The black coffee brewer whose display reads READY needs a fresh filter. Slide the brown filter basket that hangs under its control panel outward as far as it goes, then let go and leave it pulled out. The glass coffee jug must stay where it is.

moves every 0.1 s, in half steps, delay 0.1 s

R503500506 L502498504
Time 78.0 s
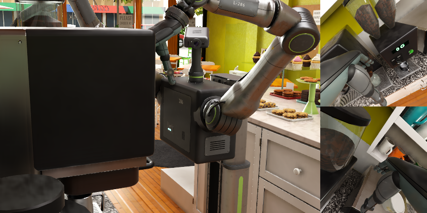C513 R400521561500600500409500460114t518487647i525624648m505625649r485625645l467623622e450522632 L492537499500600500592500540114t518513647i525376648m505376649r485375645l467377622e597505529

R503494506e506490499 L502492504
R503478506e506476499 L502478504e496480498
R503462508e504460500 L502460504e496462498
R503448508e506446499 L502448504e494450501
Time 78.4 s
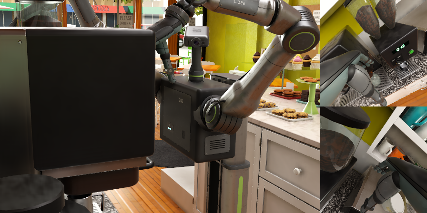C513 R400518560500600500409500459114t518487647i525624648m505625649r485625645l467623622e450519632 L492534499500600500592500540114t518513647i525376648m505376649r485375645l467377622e597502529

R503448508e502448498 L503446506e496448498
R503460506e502460498 L500458504e496460496
Re504478500 L500476504
R502494504
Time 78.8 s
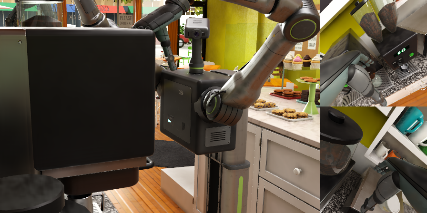C513 R400511561500600500409500460114t518487647i525624648m505625649r485625645l467623622e450512632 L492527499500600500592500540114t518513647i525376648m505376649r485375645l467377622e597495529

hold
hold
hold
hold
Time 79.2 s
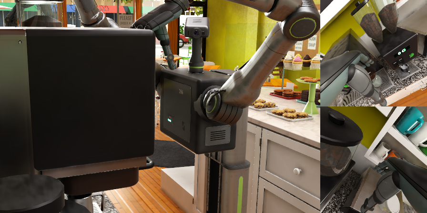C513 R400511560500600500409500460114t518487647i525624648m505625649r485625645l467623622e450512632 L492527499500600500592500540114t518513647i525376648m505376649r485375645l467377622e597495529

L525504509495492492500t500499500i500501500m500501500r500501500l500501500
L546512511490484485500t500496501i500504501m500504500r500505500l500503502
L565520509484476482500t500493501i500507501m500508500r500508500l500505503
L573524504478470482500t500491501i500508500m500510500r500510500l500507504
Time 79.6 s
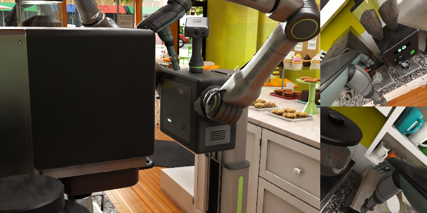C513 R400511561500600500409500460114t518487647i525624648m505625649r485625645l467623622e450512632 L498529500506600496588496547111t518509648i525381649m505380649r485380645l466380624e600497529

L568528496472466487500t500490500i500508500m500511500r500510500l501507503
L557530488469464491500t500490500i500508500m500511500r500510500l501507503
L542534479465464496500t500490500i500509500m500511500r500510500l500507503
L529536473464464500500t500490500i500511500m500505500r500505500l500508503
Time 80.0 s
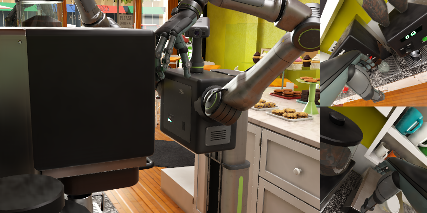C513 R401511561500600500409500460114t518487647i525624648m505625649r485625645l467623622e450512632 L509534497514597482577501564085t518496648i525392649m505394649r485393645l467389628e605504524

L519536468464466504500t500489500i500511500m500505500r500506500l500509502
L510536463463468508500t500490500i500511500m500506500r500506500l500507501
L505538459463468510500t500491500i500510500m500509500r500509500l500507500
L503538455461470512500t500491500i500505500m500510500r500510500l500508499
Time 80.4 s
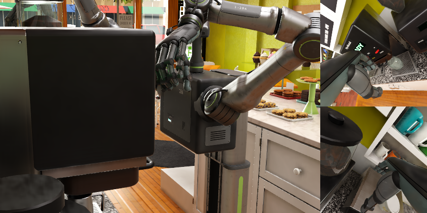C513 R400511561500600500409500460114t518487647i525624648m505625649r485625645l467623622e450512632 L511540490515593465563518576061t518483648i525406649m505402649r485401645l467400630e604510517

L499540454461472514500t500491500i500505500m500511500r500511500l500510499
L497542454461474514500t500492500i500506500m500511500r500511500l500510500
L497544452462474516500t500497500m500505500r500505500l500504500
L498544450462476518500t500501500i500501500m500501500r500504500l500503500
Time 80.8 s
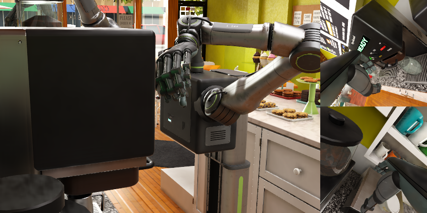C513 R400511560500600500409500460114t518487647i525624648m505625649r485625645l467623622e450512632 L510547480515584448548540578042t518474648i525413649m505415649r485414645l467412630e599516510

L498546450460478521500t500493498i500505499m500502499
L500548448460480523500t500499500i500502500m500502500r500501500
L502548447460482525500t500496500i500503500
L505546451461486527500t500491498i500505499m500503499
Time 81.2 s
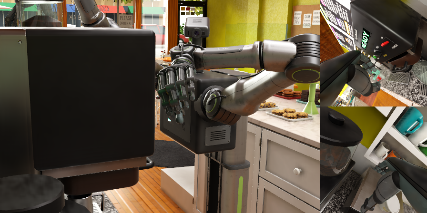C513 R400511560500600500409500460114t518487647i525624648m505625649r485625645l467623622e450512632 L510555470512573432532562572037t518471648i525416649m505416649r485415645l467413630e595524503

L507546453461490529500t500501500i501500500m500499500e486588451
L509546457461494529500i500498500m500499500e496604450
L510544461463498530500e500576466
L511540469465502528500e506546481
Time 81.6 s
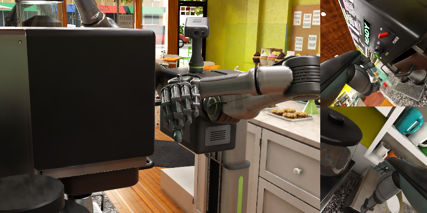C513 R400511560500600500409500460114t518487647i525624648m505625649r485625645l467623622e450512632 L510562461505557418517580557038t518471648i525416649m505416649r485415645l467413630e593537496

L508534479467508528500e505518493
L507528487469512528500e513536490
L505526491471516529500e523564487
L503528494473520529500e535594486
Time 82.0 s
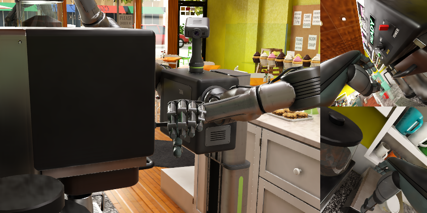C513 R400511561500600500409500460114t518487647i525624648m505625649r485625645l467623622e450511632 L510567457491541409505591541038t518472648i525416649m505416649r485415645l467413630e594543494

L504530496473524529500e543604489
L504528500471528529500
L504524504471530529500
L503522510471532527500
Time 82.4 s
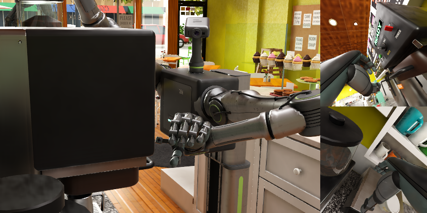C513 R400511560500600500409500460114t518487647i525624648m505625649r485625645l467623622e450512632 L509572456472523407494596526038t518472648i525416649m505416649r485415645l467413630e602559493

L503522512473532525500
L504522514472534523500
L502522514470534523500
L502522516470534521500
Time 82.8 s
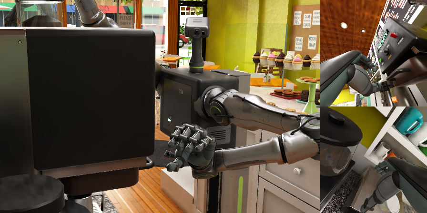C513 R400511561500600500409500460114t518487647i525624648m505625649r485625645l467623622e450512632 L508575458453503412484598512038t518472648i525416649m505416649r485415645l467413630e610575496

L500522518468534522500
L498522520468534520500
L496522521468534520500
L495524523466532520500
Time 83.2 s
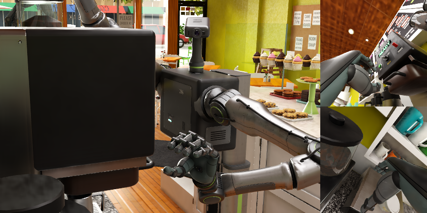C513 R400511560500600500409500460114t518487647i525624648m505625649r485625645l467623622e450512632 L507578461439482423474596498038t518472648i525416649m505416649r485415645l467413630e616595502

L491526523466532520500
L487528524466530522500
L485526524468528520500
L484522522472522517500
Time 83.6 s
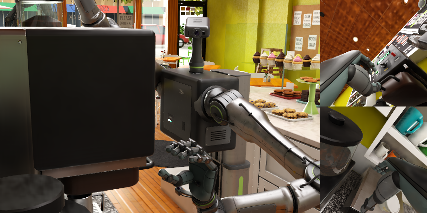C513 R400511560500600500409500460114t518487647i525624648m505625649r485625645l467623622e450512632 L505582466431460440461591485038t518472648i525416649m505416649r485415645l467413630e614615508

L488516517479516512500
L493508511487510508500
hold
hold
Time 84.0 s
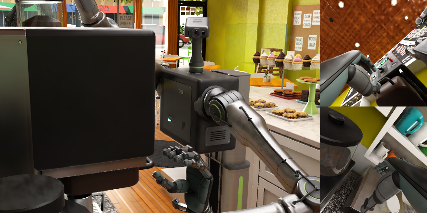C513 R400511560500600500409500460114t518487647i525624648m505625649r485625645l467623622e450512632 L503584468429451449455587480038t518472648i525416649m505416649r485415645l467413630e610623510

hold
L500496504
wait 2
L502496504
L503494506
hold
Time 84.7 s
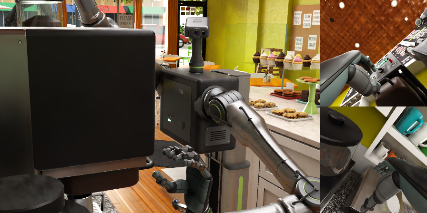C513 R400511560500600500409500460114t518487647i525624648m505625649r485625645l467623622e450512632 L503584468429451449455587480038t518472648i525416649m505416649r485415645l467413630e610623510

L503494506
hold
hold
L498496502
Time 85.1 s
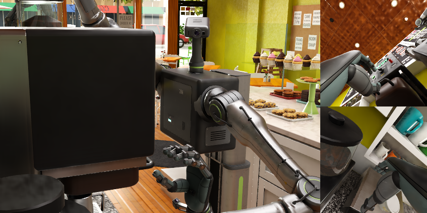C513 R400511560500600500409500460114t518487647i525624648m505625649r485625645l467623622e450512632 L503583468429451449455587480038t518472648i525416649m505416649r485415645l467413630e610623509

L483486492t500496500i500503500m500503500r500504500l500504500
L468474479i500504500m500504500
L456466469t499500500i500501500m500500501
L452464467t500493499i500503500m500501500r500504500l500504500
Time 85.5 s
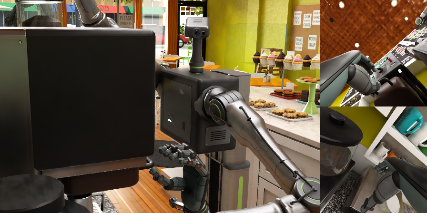C513 R400511561500600500409500460114t518487647i525624648m505625649r485625645l467623622e450512632 L499580465429451450454587480032t518469648i525419649m505419649r485419645l467417630e606623507

L459468472t500499500i500501500m500501500r500501500l500501500
L468472479t500497500i500504500m500505500r500504500l500504500
L478480486t500498500i500504500m500505500r500505500l500505500
L485484492t500497500i500504500m500505500
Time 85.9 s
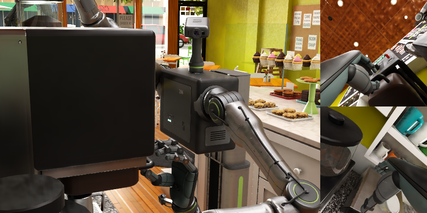C513 R400511560500600500409500460114t518487647i525624648m505625649r485625645l467623622e450512632 L493576461429451450454587480026t518466648i525422649m505422649r485424645l467421630e599624504

L489488495t500497500i500504500m500505500r500505500l500505500
Lt500497500i500504500m500505500r500505500l500505500
L496492498t500497500i500504500m500505500r500505500l500505500
L498494500t500497500i500504500m500505500r500505500l501505500
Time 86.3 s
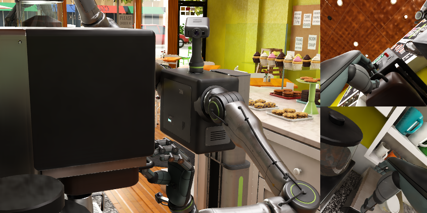C513 R400511560500600500409500460114t518487647i525624648m505625649r485625645l467623622e450512632 L491575459429451450455587480016t518462648i525427649m505429649r485430645l467428630e598624504

Lt500497500i500504500m500505500r500505500l501505500
L502496504t500497500i500505500m500505500r500505500l500505500
L507496505t500496500i500505500m500505500r500505500l500505500
L509498507t500496500i500505500m500505500r500504500l500504500
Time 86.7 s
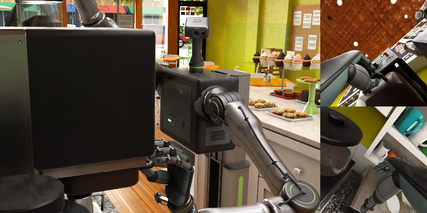C513 R400511560500600500409500460114t518487647i525624648m505625649r485625645l467623622e450512632 L491574459429451450455587480007t518459648i525433649m505435649r485436645l467434630e598623503

L515498510t500501500i500505500m500504500r500501500
L524498513t500498500m500501500r500502499
L545496523t501484495i500506497m500503498r501504498l500503500
L568496533t503471489i499512494m500506496r501505498
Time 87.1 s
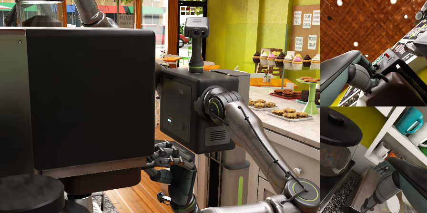C513 R400511560500600500409500460114t518487647i525624648m505625649r485625645l467623622e450512632 L494575461429451449455587480001t518458648i525439648m505439649r485436645l467437630e601621504

L591496544t504464483i499514492m501508495r501506497
L608496550500500502500t504467485i499512494r501507497
L615494554m501507496r501508496
L615494554t504471487i498513494m500507497r501509496
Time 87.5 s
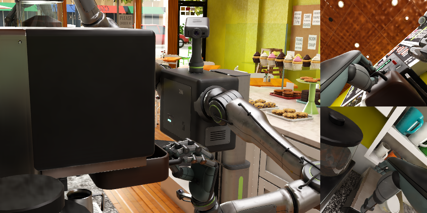C513 R400511560500600500409500460114t518487647i525624648m505625649r485625645l467623622e450512632 L511575468429451449455587479000t518452646i525441647m506441647r485435645l467439630e617604505

L604494551
L593494544
L570494534l500501500
L551494524
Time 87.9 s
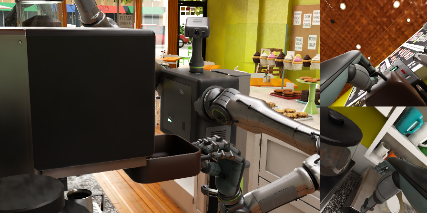C513 R400511561500600500409500460114t518487647i525624648m505625649r485625645l467623622e450512632 L526575475429451449455587479000t518452646i524441647m505442647r484436645l467439630e624582505

L532494517l501501500
L521494512
Lm500505497
R507498509
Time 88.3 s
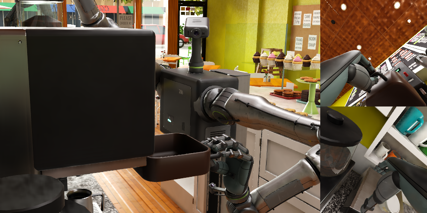C513 R399511560500600500408501460114t518487647i525624648m505625649r485625645l467623622e450512632 L529575476429451449455587479000t518453646i524441647m505442648r484436645l467440630e624577505

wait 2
R509498509 L515496510
hold
L511496509t502484495i500506498m500502499r501504498
L509496507t500499500i500501500m500501500r500501500
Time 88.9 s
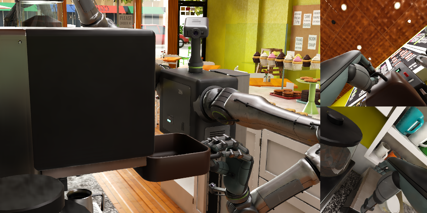C513 R400511560500600500409500460114t518487647i525624648m505625649r485625645l467623622e450512632 L529575476429451450455587479000t518454647i524442647m505442648r485436645l467440630e624577505

L505496506t500500499i500499500m500499500r500499500l500499500
L500496502t500499499
Lt500498499i500499500m500499499r500498500l500498500
R501502506 L500500502i500498500m500499499r500498500l500498500
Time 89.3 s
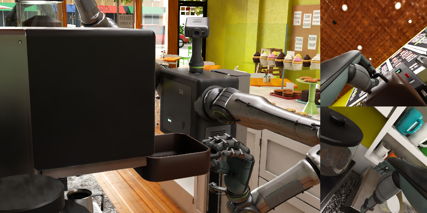C513 R401511561500600500409500459114t518487647i525624648m505625649r485625645l467623622e450512632 L530574477429450449454586479001t518459648i524441647m505440648r485435645l467439630e625579505

L502502504t500501499i500495500m500494500r500495500l500495500
R501500508 L505504508t500507499i500488501m500485501r500491499l500488500
L516510514t500513500i501485502m500479501r501491499l500485500
R505500506 L535518526t500513501i501484502r501490500l501487500
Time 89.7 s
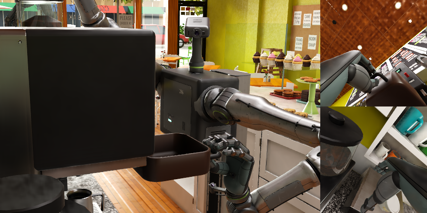C513 R400511561500600500409500460114t518487647i525624648m505625649r485625645l467623622e450512632 L530575477429451449454586480014t518462647i524432647m505429648r485428645l467430630e626581506

R505500506 L550528537t500512501i501486501m500489500r500488500l499486500
L563538545t500510501i500487501m500492501r500488500l500485500
L564540547t500511500i500488500m500491500r500488500l500485500
L557534542t500511500i500489500m500490500r500488500l500487500
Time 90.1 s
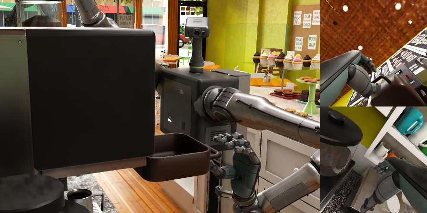C513 R400511561500600500409500460114t518487647i525624648m505625649r485625645l467623622e450512632 L538580482429451449454587480047t518477648i525413649m505413649r485413645l467411630e632583512

L540524532t500511500i500489500m500489500r500488500l501492500
R501500506 L522512518t500511500i500489500m500489500r500489500l500491500
L509504509t500511500i500489500m500489500r500489500l500490499
Lt500511500i500489500m500489500r500489500l500490498
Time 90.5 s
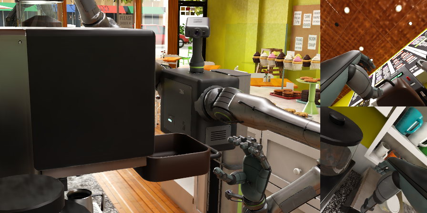C513 R401511561500600500409500460114t518487647i525624648m505625649r485625645l467623622e450512632 L544585487429451449454587480075t518491648i525399649m505399649r485398645l467396630e636586516

Lt500511500i500489500m500489500r500489500l500491497
Lt500511500i500490500m500489500r500490500l500491496
Lt500511499i500493500m500490500r500490500l499491496
Lt500509499i500495500m500490500r500491500l499491496
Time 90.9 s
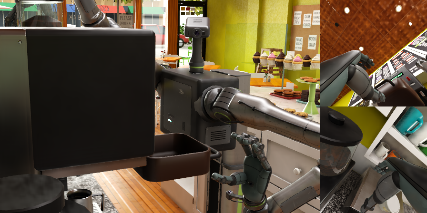C513 R400511561500600500409500460114t518487647i525624648m505625649r485625645l467623622e450512632 L544585487429451449454587480104t517506648i525384649m504384649r485384645l467384626e636586516

Li500492499m500492500r500492500l500494497
hold
hold
hold
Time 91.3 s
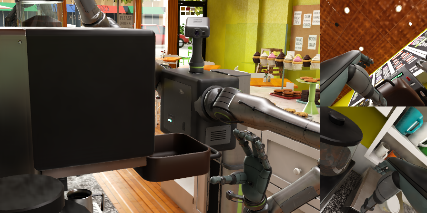C513 R400511561500600500409500460114t518487647i525624648m505625649r485625645l467623622e450512632 L544585487429451449454587480114t517513647i525375648m504375649r485375645l467377622e636586516

hold
hold
hold
hold
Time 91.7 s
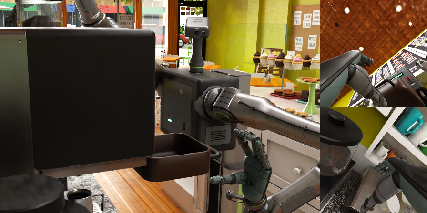C513 R400511561500600500409500460114t518487647i525624648m505625649r485625645l467623622e450512632 L544585487429451449454587480114t517513647i525375648m504375649r485375645l467377622e636586516

hold
hold
hold
hold
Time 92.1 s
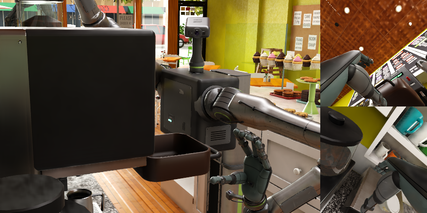C513 R400511561500600500409500460114t518487647i525624648m505625649r485625645l467623622e450512632 L544585487429451449454587480114t517513647i525375648m504375649r485375645l467377622e636586516

done
